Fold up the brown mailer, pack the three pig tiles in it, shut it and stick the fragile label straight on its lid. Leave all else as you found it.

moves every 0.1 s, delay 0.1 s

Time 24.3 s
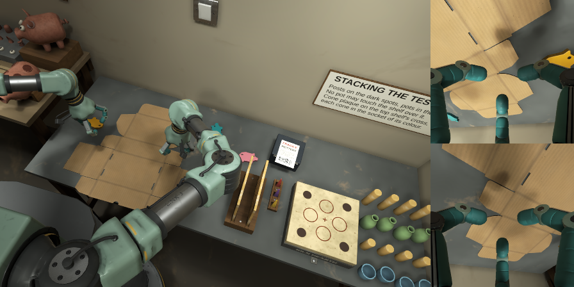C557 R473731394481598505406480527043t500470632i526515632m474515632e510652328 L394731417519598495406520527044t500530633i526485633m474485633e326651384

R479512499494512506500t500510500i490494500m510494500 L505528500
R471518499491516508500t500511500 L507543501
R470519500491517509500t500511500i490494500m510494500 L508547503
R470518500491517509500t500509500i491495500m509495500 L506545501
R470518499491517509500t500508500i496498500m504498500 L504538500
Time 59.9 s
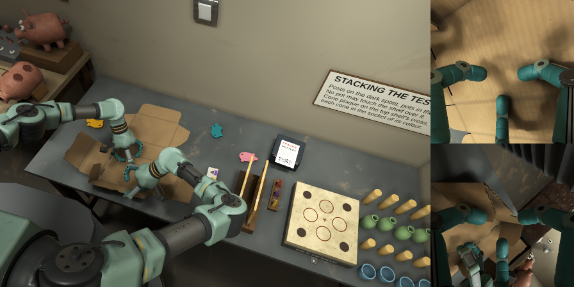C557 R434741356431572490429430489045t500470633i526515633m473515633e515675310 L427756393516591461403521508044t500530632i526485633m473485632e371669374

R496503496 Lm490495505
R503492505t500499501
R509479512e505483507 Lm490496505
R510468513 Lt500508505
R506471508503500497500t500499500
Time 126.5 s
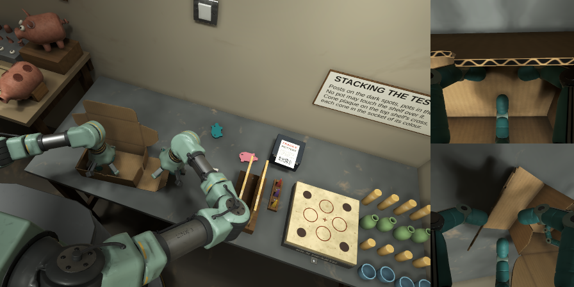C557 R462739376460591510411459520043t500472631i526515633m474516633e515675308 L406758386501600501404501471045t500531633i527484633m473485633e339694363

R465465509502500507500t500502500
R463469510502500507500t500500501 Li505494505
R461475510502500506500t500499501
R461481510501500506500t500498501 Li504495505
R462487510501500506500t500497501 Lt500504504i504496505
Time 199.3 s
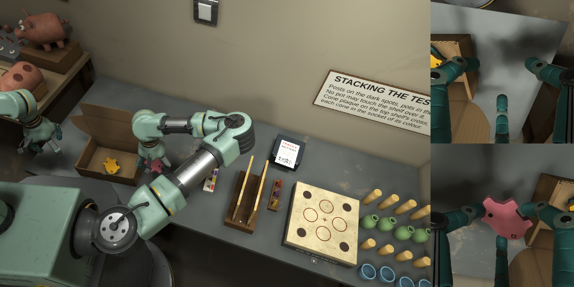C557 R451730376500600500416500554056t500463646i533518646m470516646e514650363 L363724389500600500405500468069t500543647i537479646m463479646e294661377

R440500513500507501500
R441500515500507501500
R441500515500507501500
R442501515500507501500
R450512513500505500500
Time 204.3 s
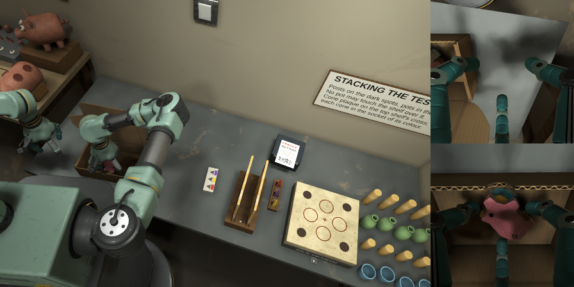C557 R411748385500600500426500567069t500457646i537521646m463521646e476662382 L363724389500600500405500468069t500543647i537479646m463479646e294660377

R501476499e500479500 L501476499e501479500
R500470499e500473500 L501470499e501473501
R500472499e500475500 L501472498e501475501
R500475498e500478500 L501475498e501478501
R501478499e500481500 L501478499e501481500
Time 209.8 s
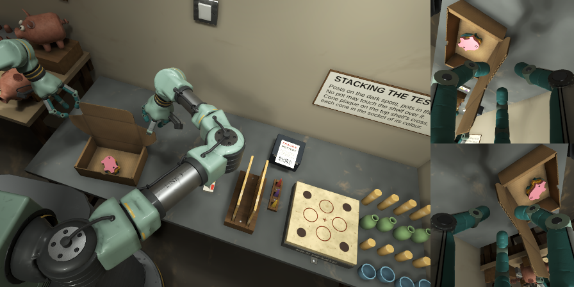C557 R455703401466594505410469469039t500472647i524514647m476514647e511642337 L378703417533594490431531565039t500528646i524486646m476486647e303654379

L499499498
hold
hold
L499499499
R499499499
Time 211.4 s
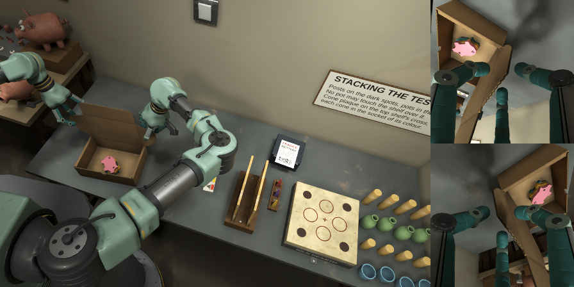C557 R450713401466594504410469469039t500472647i524514647m476514647e508648339 L381713416533594490431531565039t500528646i524486646m476486647e305661378

Rt500505500 Li496502500m505503500
R500498499t500505500i496497500m504498500 L500499499t500495500
Rt500505500i495497500m505497500 Lt500495500i496502500m505503500
Rt500505500 Lt500496500i496502500m505503500
Rt500505500i495498500m504497500 Lt500495500i496502500m505503500
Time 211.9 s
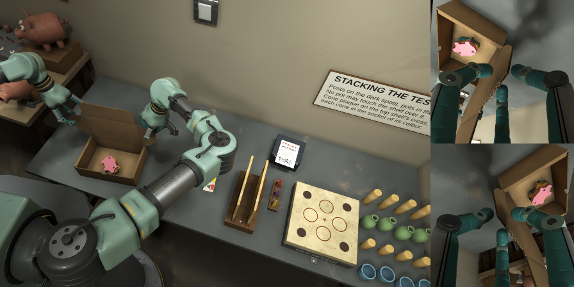C557 R450713402466594504410469469027t500479647i519511647m481511647e508648339 L381714416533594490431531565027t500521646i520489646m482489647e305661378

Rt500505500i495497500m505497500 Lt500495500i496502500m505503500
Rt500505500i495497500m505497500 Li496502500m505503499
Rt500505500i495497500m505497500 Lt500495500i496502500m505503499
Rt500505500i495497500m505497500 Lt500495500i496502500m505503500
Rt500505500i495497500m505497500 Li496503500
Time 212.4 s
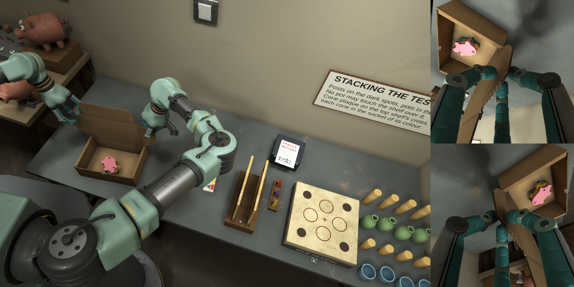C557 R450713401466594504410469469012t500487647i512507647m488507647e508648339 L381714416533594490431531565013t500514646i514492647m489493646e305661378

Rt500505500i499500500m505497500 Lt500495500i496503500m504502500
Rt500505500i500500499m505497499 Lt500495500i496503500m505503500
Rt500505500m505497500 Lt500495500i496502500m505503500
Rt500503498i494496497m504498497 Lt500495500i499500500m500500499
R499499498t500508495i486492493m511494493 Lt500497498i495503497m505503497
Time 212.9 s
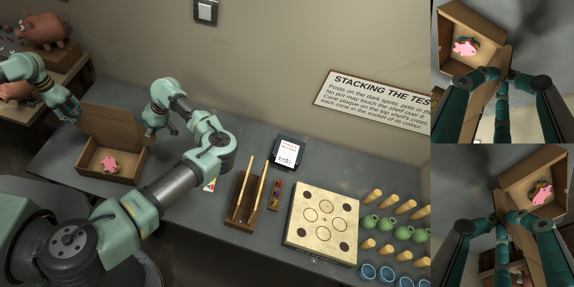C557 R451713401466594504410469469003t500492647i511507647m493504648e508648339 L381713416533594490431531565003t500508647i511494648m493496648e305661378

Rt500513491i479488487m518490486 Lt500491494i487507492m513507491
Rt500515490i478488485m519489485 Lt500486491i480512487m520511486
Ri479488486 Lt500485491i479512486m521512485
Rm519490486
Rt500514492
L499498498
R500498498
hold
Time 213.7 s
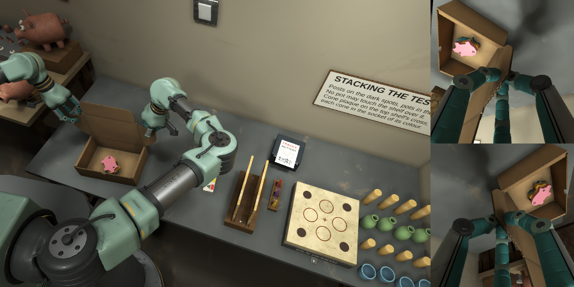C557 R450714401466594504410469469000t500493646i509505646m495503646e508648339 L381714415533594490431531565000t500507646i509495646m495497646e305661378

hold
L499498498
R500498498
hold
R500498497500501500500 L499499498500498501500
R499499495500507500500 L499499495500491501500
R498498493500515500500 L498498492500484501500
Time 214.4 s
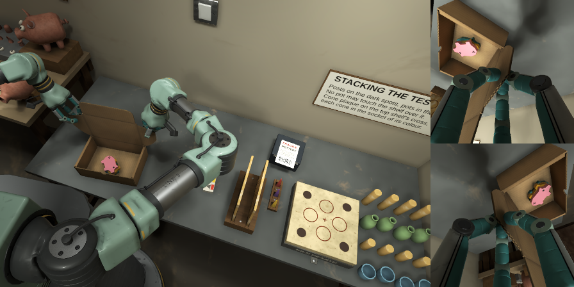C557 R450714401466594505409469471000t500493646i509505646m495503646e508648339 L381714415533594491428531562000t500507646i509495646m495497646e304661378

R497498491500521499500 L498498490500479500500
R497498490500523499500 L498498490500478500500
R496498490500523499500 L499498490500477501500
R496498491500523500500 L500498490500477501500m519511486
R495498492500523500500 L501498490500477501500
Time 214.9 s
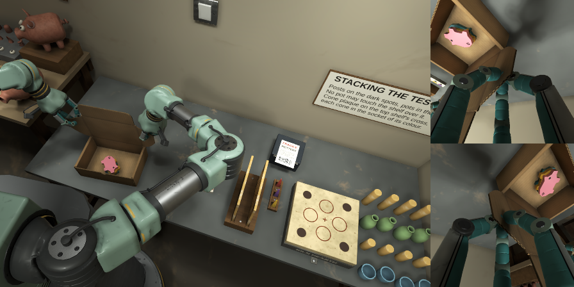C557 R449713397470594515405470500000t500493646i510504646m495503645e512646335 L380713412533594502412530537000t500507646i510496646m496497646e300660376

R494498492499523500500 L502499490500478500500e498503498
R493498492499523499500 L503498490500478500500e500503499
R492498493500523499500 L504498490500477500500
R491498494500523499500 L505498491500477501500
R491498494500523500500 L506498491500477501500
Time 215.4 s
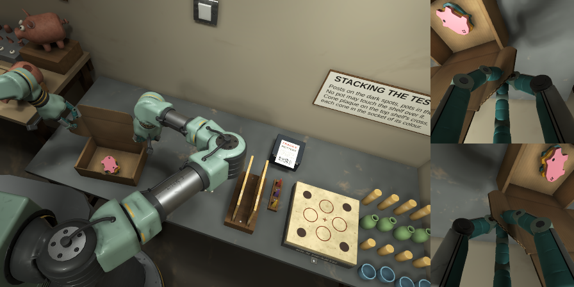C557 R447713394480595525412471538000t500493646i510504646m495502645e512644335 L381713408529595514404529500000t500507646i510496646m496497646e298660375

R491498495500523500500 L507498491500477501500
R491498495500522500500 L507498491501477500500
R490498496500522499500 L507498492501478500500
R490498496500523499500 L507498492500478501500
R489498496499523499500 L508498492500478501500
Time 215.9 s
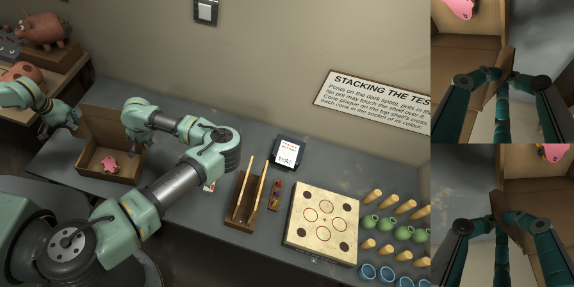C557 R445713393489595530429472564000t500493646i509504646m495502645e510643338 L383713406522595523409528470000t500507646i509496646m495498646e301659377

R490498498500523499500 L508498493500477501500
R490498498500523499500 L508498494500477501500
R490498499500523499500 L508498494500477501500
R490498499499523499500 L509498494500477501500
R490498500499523499500 L509498495501478501500
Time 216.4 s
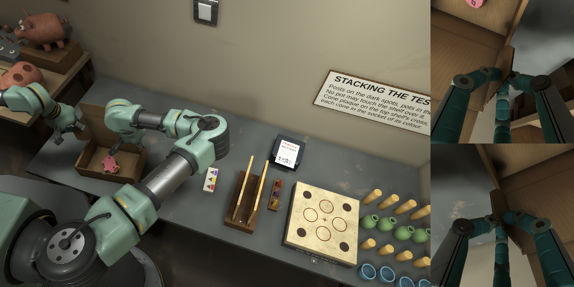C557 R441713392503595531459473587000t500493646i509504646m495502645e501640346 L386713403509595529428527436000t500507646i509496646m495498646e311656382

R490498500500522499500 L509498496500478501500
R491498501500521499500 L509498497500479501500
R494498500500515499500 L507498497500485500500e518499504
R497498500
L501499498500498500500
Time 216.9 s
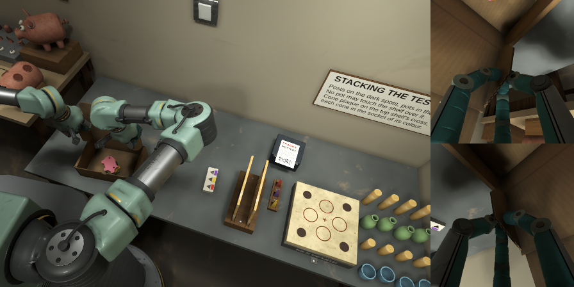C557 R438713393512595529484473595000t500493646i509504646m495502645e494637352 L389713403501595531448527419000t500507646i509495646m495498646e319654385

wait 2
Ri480489486m518491487 Li481511487m519510486
Rt500507495i487493491m510495492 Lt500493494i488507491m511506491
Rt500493499i501502498m496503499 Lt500507499i501499498m496497498
Rt500484501i511507500m485509501 Lt500516500i511493500m485491500
Rt500483501i513509501m484511502 Lt500517501i513491501m484489501
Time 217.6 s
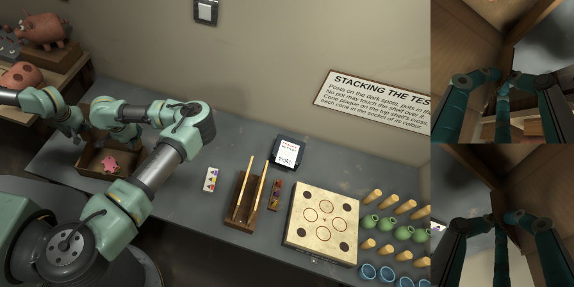C557 R438713393512595528484474595008t500486645i511506645m491504645e494637352 L389713402500595531447527419008t500513645i511494645m491496644e319654385

Rt500485501m484511502 Lt500515502m484489502
Rt500491500i506504501m493505501 Lt500510501i505497501m493495501
Rt500495500i501501500m498501500 L500498499m498499501
R499496498m501499500 L500497498m501501500
R498483493500498500500t500501500 L499491496500501500500t500500501
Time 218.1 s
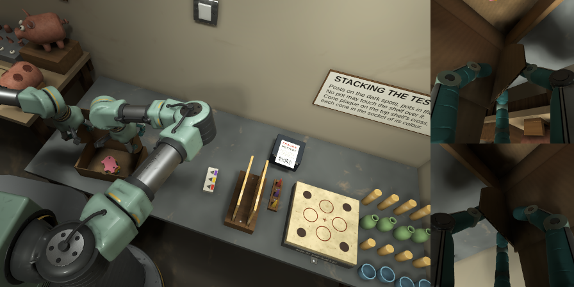C557 R438713393512595528484474595038t500470647i522513647m478513647e494637352 L389713403500595531447527419037t500530647i521488647m478487647e319654385

R497468489500496500500t500498500i502501500m498501500 L499483493500502500500t500498500
R497458487500493500500t500499500 L498474491500503500500t500497500m501500500
R497458487500490500500m498501500 L497469491500503500500t500503499i505497500m495497500
R498467490500485500500t500502500 L494471495499505499500t500513499i513493500m488493500
R500476494499482501500t500503500 L493476499498506498500t500522499i519489500m481489500
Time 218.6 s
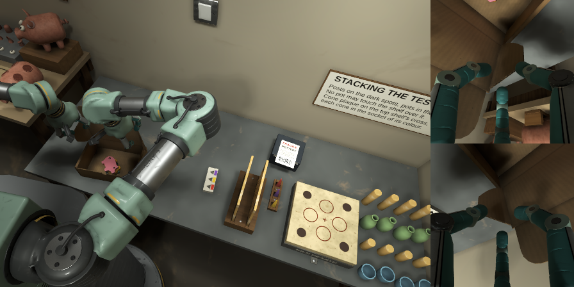C557 R437699388509595530474473593041t500469647i523514647m476514647e496627351 L388704400502595531444527421040t500530647i523487647m476486646e318647386

R500482496498480500500 L492484502497508496500t500521500i521488500m480488500
R500482497499479500500 L493489503496509495500t500513500
R499483497499478500500 L493493504496510494500
R500483497499479500500 L493494504496510494500t500501500
R500483497499479500500 L493495505496510494500
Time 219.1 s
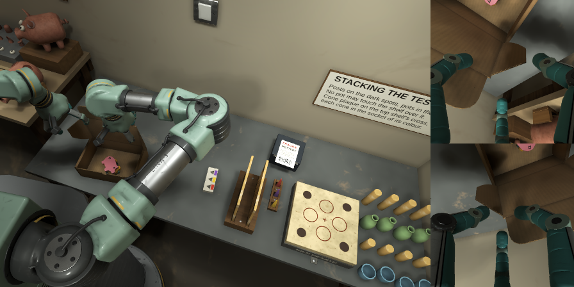C557 R436690387498596529443475578039t500472647i523514647m476514647e503624345 L385698401514596524435527429089t500553647i546474647m455474647e307646383

R500484498499479500500 L493495505496510494500
R498486500499479500500 L493495506495510494500
R497488502499479500500 L493496506495510494500
R496489504499479500500 L493496507496510494500
R494490507499478500500 L492496507496510494500
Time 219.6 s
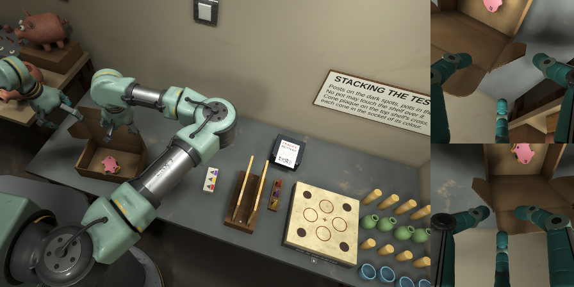C557 R435684387490596526422476558039t500472647i523514647m476514647e505624343 L383697404525596515428529437090t500553647i546474647m455473646e301649380

R492492510499478500500 L492496507496510494500
R491494513499479500500 L492496507496511494500
R490496515499479500500 L493496507496511494500
R489497517499479500500 L493496507495510495500
R489498517499479500500 L493497507495510495500e498508497
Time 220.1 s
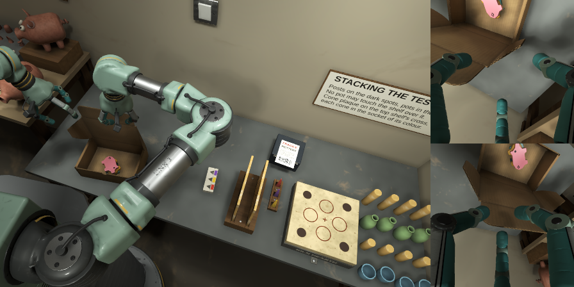C557 R431682393482597519407477529039t500472647i523514647m476514647e503626345 L379695407536593504421532448090t500553647i546474647m454473646e295652376

R489498517499479500500 L493496507496510494500
R489498517499479500500 L492496507496510494500
R489497517500478501500 L492496507496510494500
R489498517500478501500 L493496507496510495500
R490498517500479500500 L493496507495510495500
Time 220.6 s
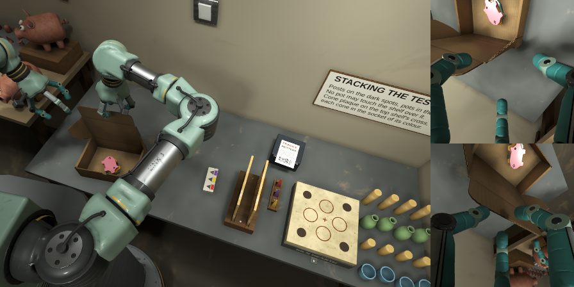C557 R425681402476597509403477493039t500472647i523514647m476514647e494631352 L375694411544589490416537460090t500553647i546474647m454473646e294654375

R489498517499479500500 L494496507495510494500
R490498516499480500500 L493496507496510494500
R493498510500486500500 L493496506496510494500
L494496506496510495500
R500498499
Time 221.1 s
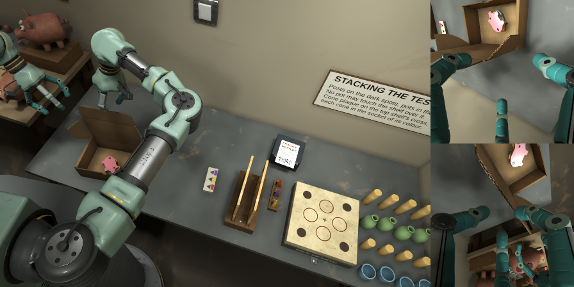C557 R421681408475597501408477469039t500472647i523514647m476514647e486632357 L372693414549584477414542470090t500553647i546474647m454473646e296655376

L500497500499503498500
hold
L500499499500500500500
hold
L500499499
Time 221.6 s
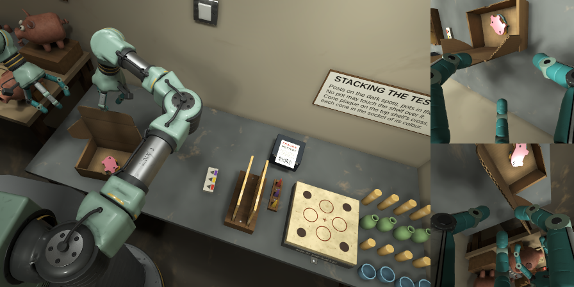C557 R421681408475597502408477469039t500472647i523514647m476514647e485632357 L372692414550582473414544473090t500553647i546474647m454473646e297655376

hold
hold
L502498498
L502497498
hold
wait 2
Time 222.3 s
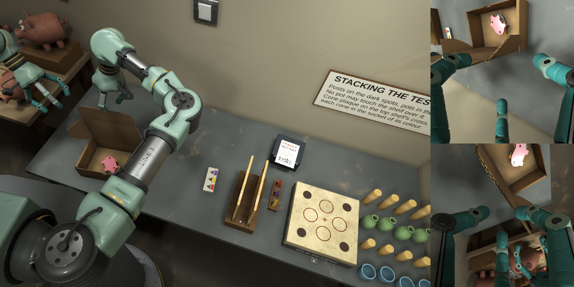C557 R421681408475597502408477469039t500472647i523514647m476514647e485632357 L372692414550582473414543473090t500553647i546474647m454473646e297655377

R499509491504500499500
R498518484507499498500
R499525485506499499500
R500523492
R501516497
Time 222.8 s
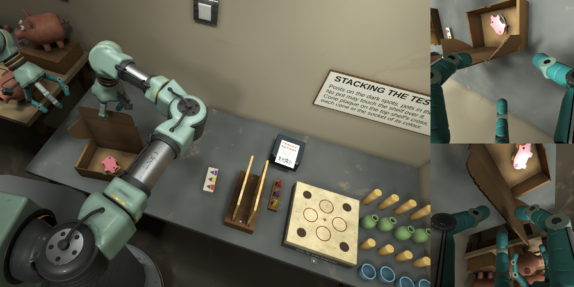C557 R421688404476597508408480467039t500472647i523514647m476514647e489636355 L372692414550582473414543473090t500553647i546474647m454473646e297655377

hold
hold
Rt500504500i496498500m504498500
Rt500505500i496497500
Rt500505500i496497500m504498500
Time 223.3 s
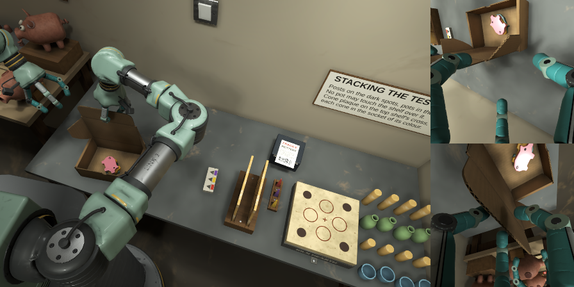C557 R421691404476597508408480467036t500474647i522513647m477513647e489639355 L372692414550582473414543473090t500553647i546474647m454473646e297655377

Rt500505500i496497500m505498500
Rt500505500i495498500m504498500
Rt500505500i495498500m504497500
Rt500505500i495497500m504497500
Rt500505500i495497500m504497500
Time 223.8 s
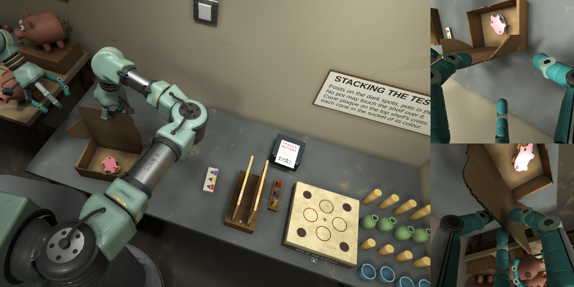C557 R421691404476597508408480467021t500482647i516509647m483510647e489639355 L372692414550582473414543473090t500553647i546474647m454473646e297655377

Rt500505500i495497500m505497500
Rt500505500i495497500m505497500
Rt500505500i495497500m505497500
Rt500505500i495497500m505497500
Rt500505500i499499500m505497500
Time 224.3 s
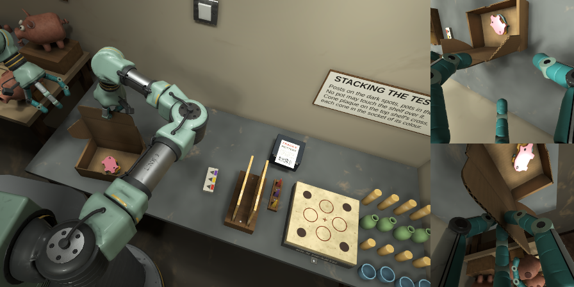C557 R421691404476597508408480467007t500489647i510506647m490506647e489639355 L372692414550582473414543473090t500553647i546474647m454473646e297655377

Rt500506500m506497500
Rt500502499i496497498m503499499
Rt500507495i488493493m509495493
Rt500512492i480488488m516491488
Rt500516490i476486484m520489485
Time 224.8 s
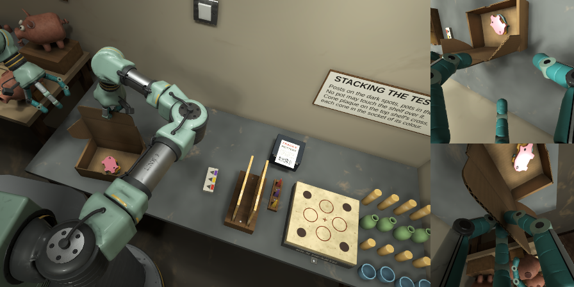C557 R421691404476597508408480467001t500492647i509505648m493503646e489639355 L372692414550582473414543473090t500553647i546474647m454473646e297655377

Ri477487484
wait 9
R500498498502500499500
R500499495507500498500
R499499492513500497500
R499500489517500496500e512512491
R498500488519500496500e510511492
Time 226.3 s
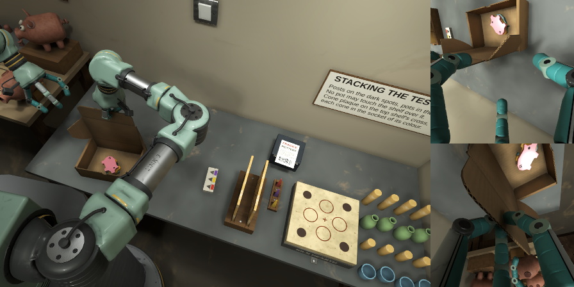C557 R420691403478596515408484465000t500492646i508505647m494502646e491640354 L372692415550582473414543473090t500553647i546474647m454473646e297655377

R498501488520500496500e509513492
R498502489519500496500
R499504489519500496500
R499505490519501496500
R499506490519501495500
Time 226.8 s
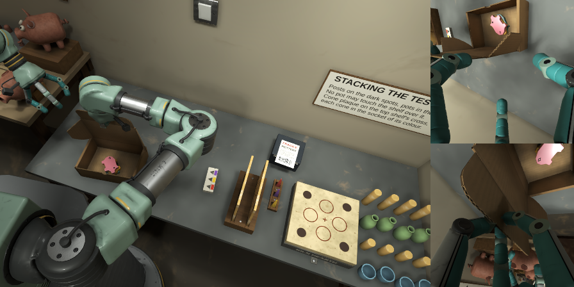C557 R420691399483588543407501463000t500492646i508505647m494501646e495644350 L372692414550582473414543473090t500553647i546474647m454473646e297655377

R499507491519501495500i479487486m519492487
R499509491519500495500
R499510492519500496500
R499511492519500496500
R499512493518501496500
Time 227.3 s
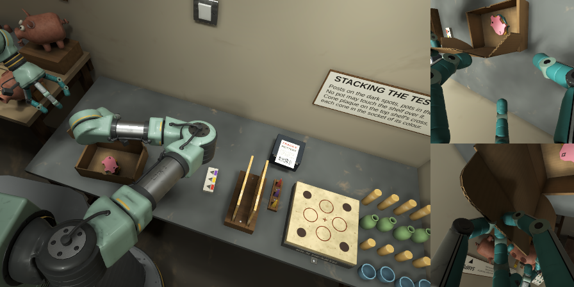C557 R419693396488572568408518465000t500492646i508505647m493501646e496653348 L372692414550582473414543473090t500553647i546474647m454473646e298655377

R499514494515501497500
R500516495510501497500
R500516495506501498500
R499515494505500498500
R499515493504500499500
